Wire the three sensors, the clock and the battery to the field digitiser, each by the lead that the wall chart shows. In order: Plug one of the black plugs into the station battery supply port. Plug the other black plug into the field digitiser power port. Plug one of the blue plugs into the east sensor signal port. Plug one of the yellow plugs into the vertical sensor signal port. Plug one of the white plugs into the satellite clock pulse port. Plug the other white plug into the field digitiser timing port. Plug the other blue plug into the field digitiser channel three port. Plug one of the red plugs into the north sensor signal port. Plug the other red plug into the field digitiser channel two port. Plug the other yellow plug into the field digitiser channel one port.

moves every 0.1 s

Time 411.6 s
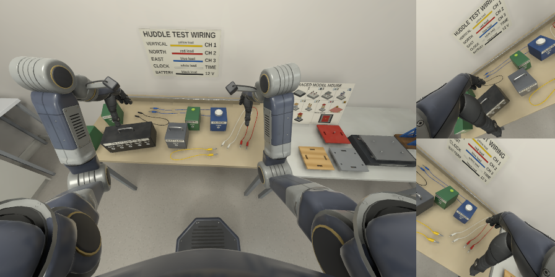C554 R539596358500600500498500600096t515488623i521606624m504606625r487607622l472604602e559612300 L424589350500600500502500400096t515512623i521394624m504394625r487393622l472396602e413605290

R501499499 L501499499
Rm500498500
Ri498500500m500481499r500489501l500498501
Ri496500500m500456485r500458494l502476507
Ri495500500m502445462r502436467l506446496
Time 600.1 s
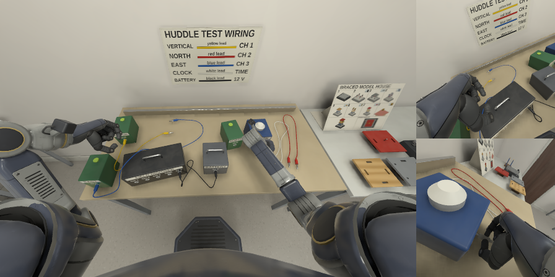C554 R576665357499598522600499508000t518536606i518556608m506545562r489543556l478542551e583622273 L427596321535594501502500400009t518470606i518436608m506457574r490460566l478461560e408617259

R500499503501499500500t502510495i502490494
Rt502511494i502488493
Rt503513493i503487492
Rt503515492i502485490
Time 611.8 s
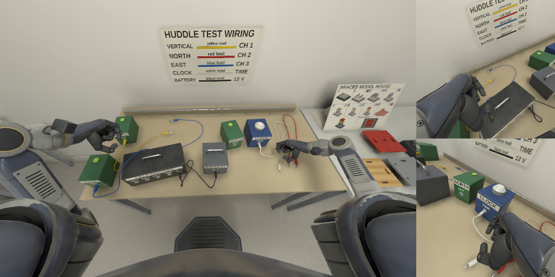C554 R595655341465592484458500591011t518528606i518565607m506543574r490540566l479539560e616601253 L427597321535594501502500400009t518470606i518436608m506457574r490460566l478461560e408617259

R509513495500471499500e504487538
R508513496501472499500e502487538
R508511496501475499500
R507508496500479499500
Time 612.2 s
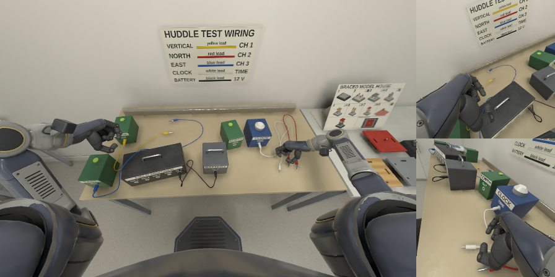C554 R600660339475592471424500565011t518528606i518565607m506543574r490540566l479539560e616596269 L427596321535594501502500400009t518470606i518436608m506457574r490460566l478461560e408617259

R505506497500485499500
R502504497500491500500
R501501498500495500500
hold
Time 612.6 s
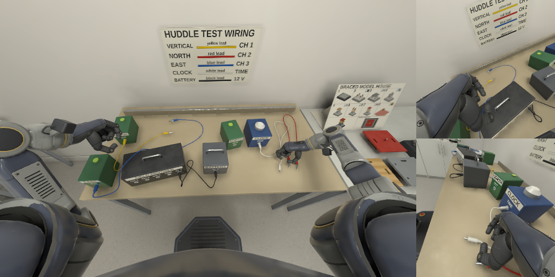C554 R602663338482592467412500547011t518528606i518565607m506543574r490540566l479539560e615594276 L427596321535594501502500400009t518470606i518436608m506457574r490460566l478461560e408617259

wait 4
R499500499
hold
hold
R499499500
hold
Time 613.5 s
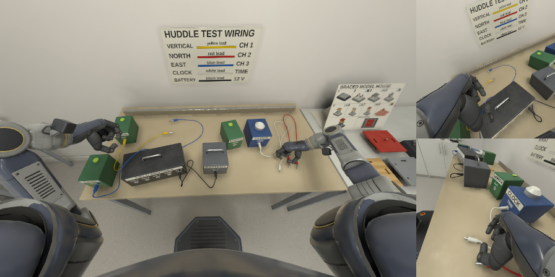C554 R602663338482593466412500547011t518528606i518565607m506543574r490540566l479539560e615594277 L427596321535594501502500400009t518470606i518436608m506457574r490460566l478461560e408617259

R499500498
R497506494501497500500
R494512489501493500500
R491516487500491500500
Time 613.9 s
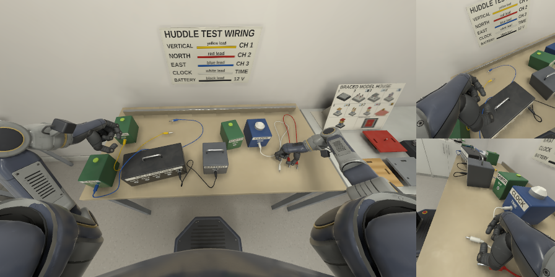C554 R601666336484593466410500543011t518528606i518565607m506543574r490540566l479539560e614595276 L427596321535594501502500400009t518470606i518436608m506457574r490460566l478461560e408617259

R491517488500491500500
R495515492500494499500
R498512496
R499509498500499500500
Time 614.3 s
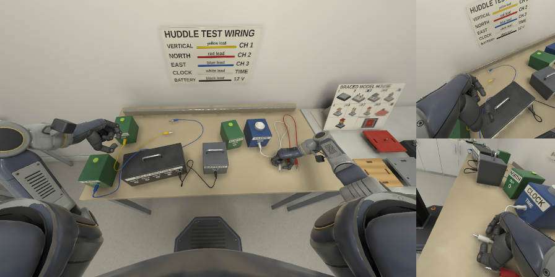C554 R598673332488593465406500534011t518528606i518565607m506543574r490540566l479539560e612598277 L427596321535594501502500400009t518470606i518436608m506457574r490460566l478461560e408617259

R500506499
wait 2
Rt499500501
hold
Rt499504501i500497501
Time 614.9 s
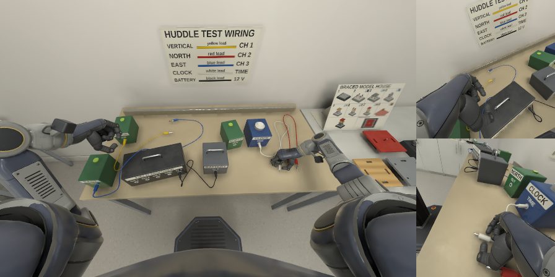C554 R598674333488593465406500534011t518528606i518565607m506543574r490540566l479539560e611598278 L427596321535594501502500400009t518470606i518436608m506457574r490460566l478461560e408617259

Rt499505501i500496501
Ri500495500
Rt500503500i501495500
Ri501495500
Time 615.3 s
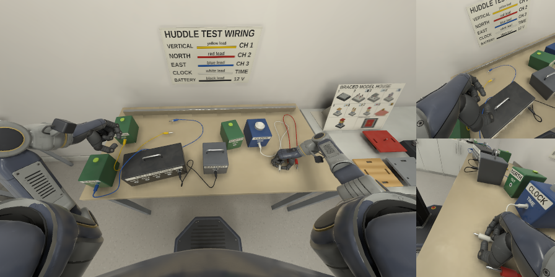C554 R599674333488593465406500534003t518533606i518560608m506543574r490540566l479539560e611598278 L427596321535594501502500400009t518470606i518436608m506457574r490460566l478461560e408617259

R499501499i501495500
Rt499502500i500495500
Rt500500499i500499499
Rt500504498i500497498m500500498r500500498l500501498
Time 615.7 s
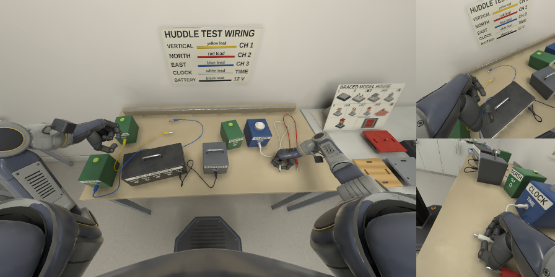C554 R598674333488593465406500534002t518533606i519557607m507543574r490540566l479539560e611598278 L427596321535594501502500400009t518470606i518436608m506457574r490460566l478461560e408617259

Rt500507496i501494496m500500497r500500497l501500497
Rt500508496i501493496m500500497
Rt501509496i502492496m500500497r500500497l501500497
Rt501508497m500500497r500500497
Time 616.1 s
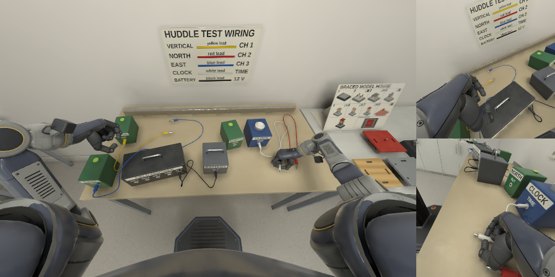C554 R598674333487593465406500534000t518535605i519556607m507543570r490540563l479539557e611598278 L427596321535594501502500400009t518470606i518436608m506457574r490460566l478461560e408617259

R500497499m500500497l500500498
R500494499m500500497r500500497l500500498e504495499
R500492499t501505498i500495498m500500497l500500498e504495498
R500490499t500503499i499497499m500500497r500501497l500501498e503497497
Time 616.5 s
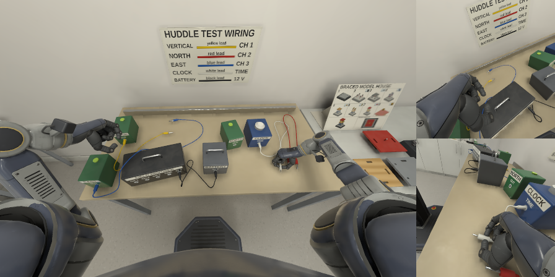C554 R598672332488593465406500534000t518535606i520556607m507543566r490540559l479539554e612597277 L427596321535594501502500400009t518470606i518436608m506457574r490460566l478461560e408617259

R499487499l500501498e504496496
R499483499m500501498
R500484499r499501499l500501499
R500487499
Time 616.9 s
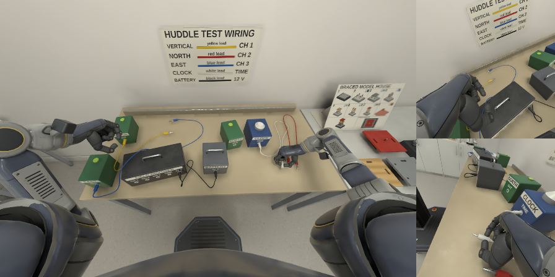C554 R598666333488593465406500534001t518534606i519556608m507544564r490541557l478541552e614595275 L427596321535594501502500400009t518470606i518436608m506457574r490460566l478461560e408617259

R500493499
R500497499r500502499
hold
hold
R499496500500504500500t501505498i501496498
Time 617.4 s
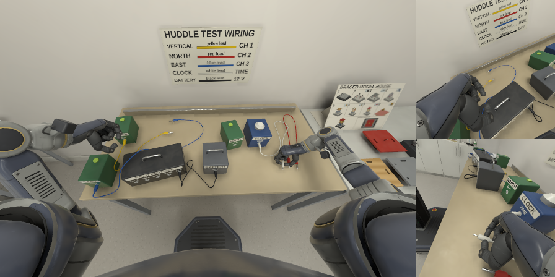C554 R598665332488593465406500534001t518534606i519556608m507544564r490543557l478541552e615595274 L427596321535594501502500400009t518470606i518436608m506457574r490460566l478461560e408617259

R498492502500508500500t501507496i501493496
R496488505500513501500t501508496l500501500
R495484506499517501500t501509496i501492496m500501499
R495480508499521501500e506500479
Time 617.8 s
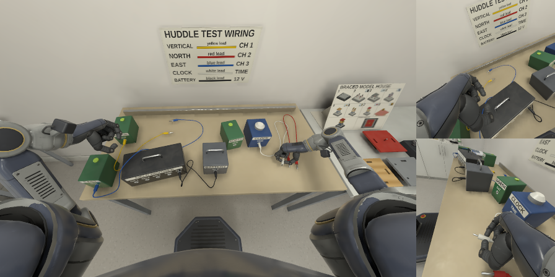C554 R597660335480592467414500551000t518535606i519556607m507544563r490543556l478542551e616596269 L427596321535594501502500400009t518470606i518436608m506457574r490460566l478461560e408617259

R494478509499524501500l500500499e506500476
R494476509499525501500r500500499e504502474
R494476509499526501500e502503475
R494476509500526501500e501503476
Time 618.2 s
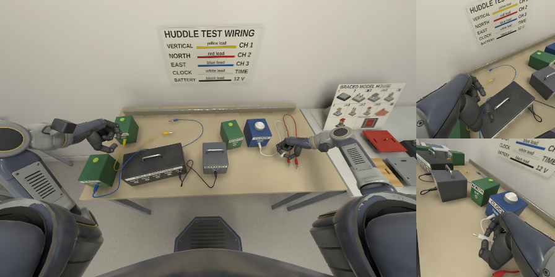C554 R594649340468592475440500580001t518535606i519556608m507545563r490543556l478542551e618596258 L427596321535594501502500400009t518470606i518436608m506457574r490460566l478461560e408617259

R493477508500524501500e500502478
R494481507500521502500e500501483
R495484506500517502500i502491496
R496488504500512501500i501492496
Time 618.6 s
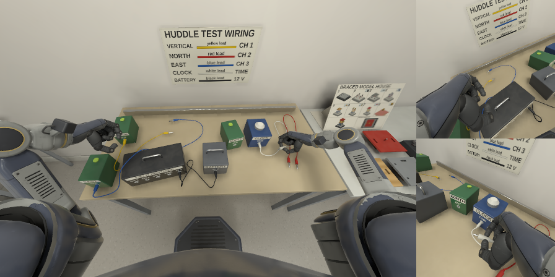C554 R591641344460591487468499595001t518535606i519556608m507545563r490543556l478542551e619597250 L427596321535594501502500400009t518470606i518436608m506457574r490460566l478461560e408617259

R498493502500508500500
R499497500500504500500
Ri502492496
hold
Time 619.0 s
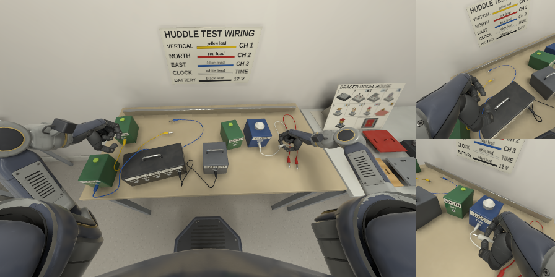C554 R590639345459591490475500597001t518535606i519556608m507545563r490543556l478542551e618597248 L427596321535594501502500400009t518470606i518436608m506457574r490460566l478461560e408617259

hold
B499502500
B496507500
B492515500
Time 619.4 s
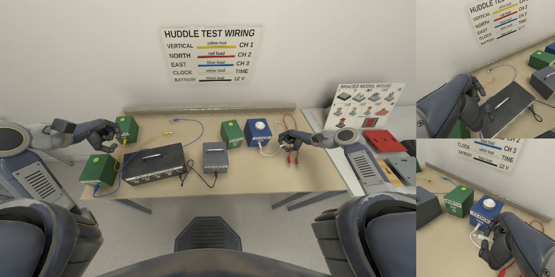C554 R590639345459591490475500597001t518535606i520556608m507545563r490543556l478542551e617597247 L427596321534594501502500400009t518470606i518436608m506457574r490460566l478461560e407617259

R497497498 L497500497500500500500 B488524501
B485532501
B481538501
L497500499 B478544502
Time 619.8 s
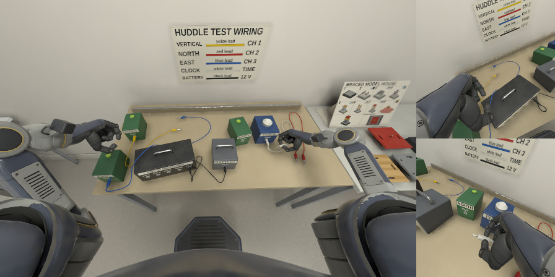C554 R590639345459591490475499597001t518535606i520556608m507545563r490543556l478542551e618597247 L427596320534594501502500400009t518470606i518436608m506457574r490460566l478461560e407617259

B475549502
B473553501
B471556501
B470559502
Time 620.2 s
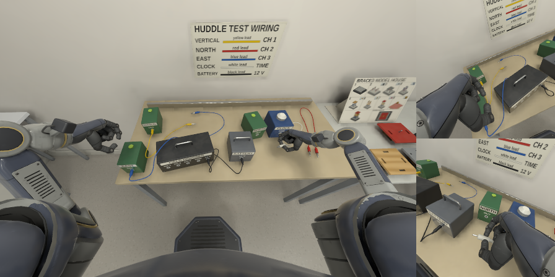C554 R590639345459591490475499597001t518535606i520556608m507545563r490543556l478542551e618597248 L427596321534594501502500400009t518470606i518436608m506457574r490460566l478461560e407617259

B470560502
B470560502
Rt502508496 B470559502
B471557502
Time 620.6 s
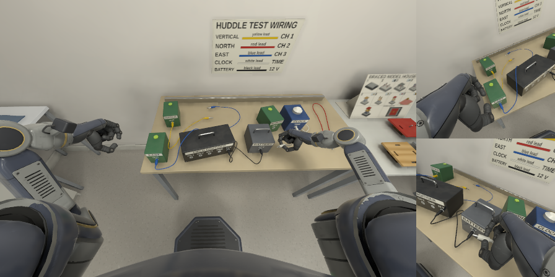C554 R590639345459591490475499597001t518535606i520556608m507545563r490543556l478542551e616597246 L427596321534594501502500400009t518470606i518436608m506457574r490460566l478461560e405617258

B473554502
R501500499 B475550501
B477544501
B481538501
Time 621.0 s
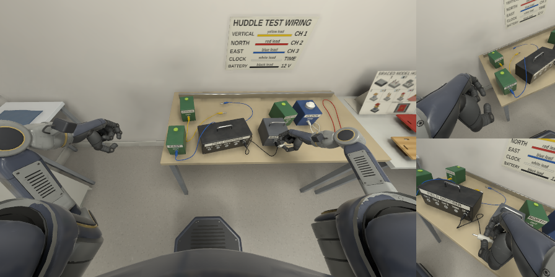C554 R591639345459591490475499597001t519535606i520556608m507545563r490543556l478542551e619597248 L427596321535594501502500400009t518470606i518436608m506457574r490460566l478461560e409617260

B484532501
B488525501
B492517501
B496508500
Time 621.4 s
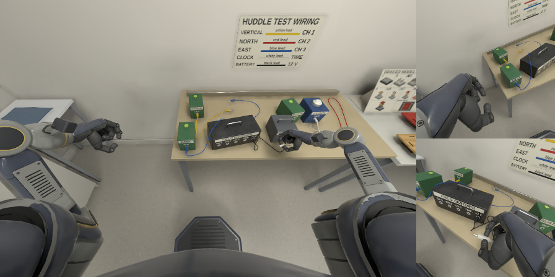C554 R591638345459591490475499597001t519535606i520556608m507545563r490543556l478542551e620597249 L427596321535594501502500400009t518470606i518436608m506457574r490460566l478461560e409617260

hold
hold
hold
hold
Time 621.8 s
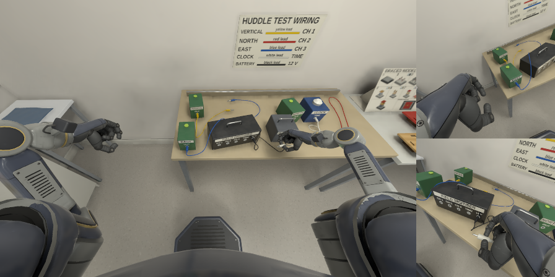C554 R590639345459591490475500597001t519535606i520556608m507545563r490543556l478542551e618597248 L427596321534594501502500400009t518470606i518436608m506457574r490460566l478461560e407617259

hold
hold
hold
hold
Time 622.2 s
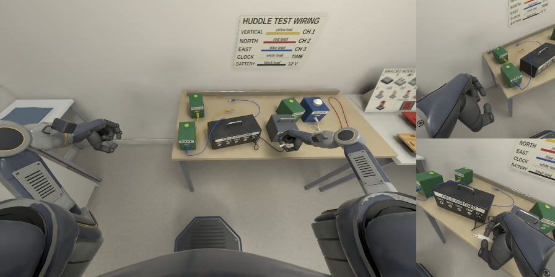C554 R591639345459591490475499597001t519535606i520556608m507545563r490543556l478542551e619597248 L427596321534594501502500400009t518470606i518436608m506457574r490460566l478461560e408617260

R498502499501504500500
R494504499502510500500
R490506498502516500500
R487509498503521499500
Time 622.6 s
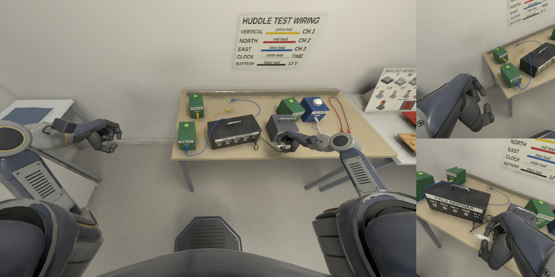C554 R588641345458591498489498599001t519535606i520556608m507545563r490543556l478542551e616600243 L427596321534594501502500400009t518470606i518436608m506457574r490460566l478461560e408617259

R484511499504525498500
R482512499504527498500t502510495i500491495e478520479
R483511499504526499500t503511494i501489494e473522483
R485510500504524498500t503513493i502488493e476520489
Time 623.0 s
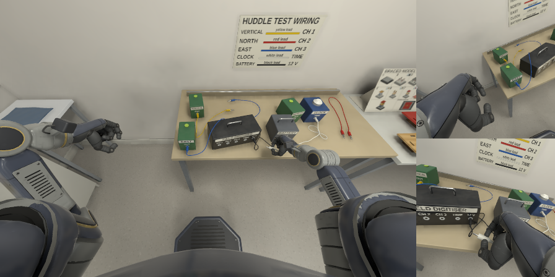C554 R581646346463591519528492596000t519535606i519556608m507545563r490543556l478542551e606609234 L427596321534594501502500400009t518470606i518436608m506457574r490460566l478461560e408617260

R485510500503524497500t502515492i503487492e486512497
R485511499503524497500t501516491i503485490e488511503
R485511499503525497500t502518490i504484489e480517507
R484512500503527496500e471524513
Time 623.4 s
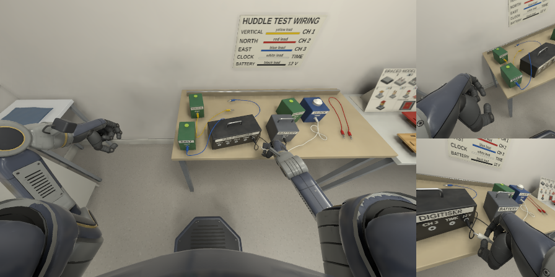C554 R574651346477591534560486579000t520536606i519556608m507545563r490543556l478542551e598616234 L427596321534594501502500400009t518470606i518436608m506457574r490460566l478461560e408617260

R483512501503529495500e469524522
R482512501502530495500e468522530
R483512500502529495500e460522530
R485511500502525496500e445522519
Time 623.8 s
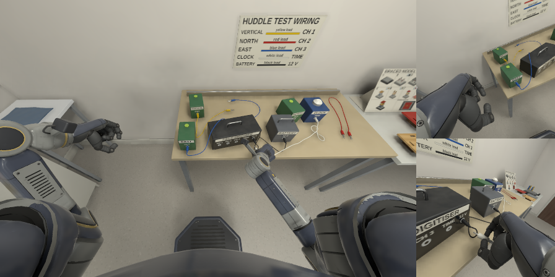C554 R567656348500590544587478545000t520536606i519556608m507545563r490543556l478542551e583626245 L427596321534594501502500400009t518470606i518436608m506457574r490460566l478461560e408617259

R487509499501521496500e430519506
R491507498500516497500t501515491i503485490
R494506497499510498500t501516490i504484489
Rt501515491i503485490
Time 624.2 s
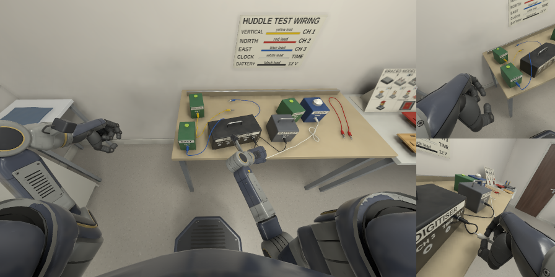C554 R564659347514589542594474522000t520536606i519556608m507545563r490543556l478542551e556631245 L427596321534594501502500400009t518470606i518436608m506457574r490460566l478461560e408617260

Rt501513492i503487491
R502500499t500509495i502491494m500500499r500501499
Rt500507496i502492495
hold
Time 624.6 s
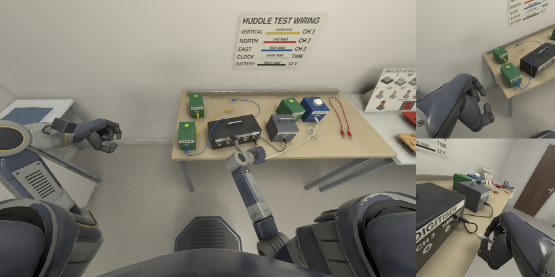C554 R563660347515589542594474522000t519535606i519556608m507545562r490544555l478542550e554631245 L427596321534594501502500400009t518470606i518436608m506457574r490460566l478461560e408617260

hold
hold
R501491498
R501480498
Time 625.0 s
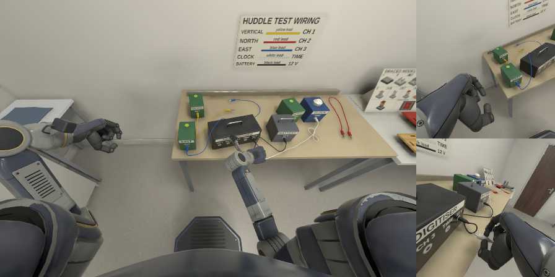C554 R563658347515589542594474522001t519535606i520556608m507545562r490544555l478542550e555631245 L427596321534594501502500400009t518470606i518436608m506457574r490460566l478461560e408617260

R501468497
R502458496
R501449496
R501444496t500509496i500491494m500500501r500500501e444488507
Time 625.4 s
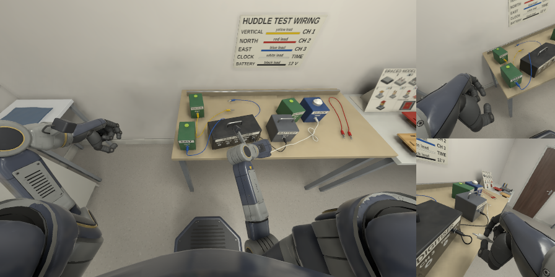C554 R563643346515590542594474522001t519535606i520556608m507545562r490544555l478542550e542630246 L427596321534594501502500400009t518470606i518436608m506457574r490460566l478461560e408617260

R501449496t501511495i501489493e442483510
R502458496t501513493i502488492e449480511
R502469497t502514492i503487491e462482510
R502480498t502516491i504485490e478488507
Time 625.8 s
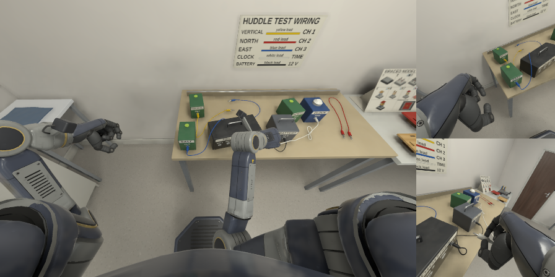C554 R564621345515590542594474522000t519535606i519556608m507545563r490544556l478542550e520622250 L427596321535594501502500400009t518470606i518436608m506457574r490460566l478461560e409617259

R502490499t501515492i503486491
R501497499t501510495i502490494m500500499r500500499
Rt501508496i502492495
hold
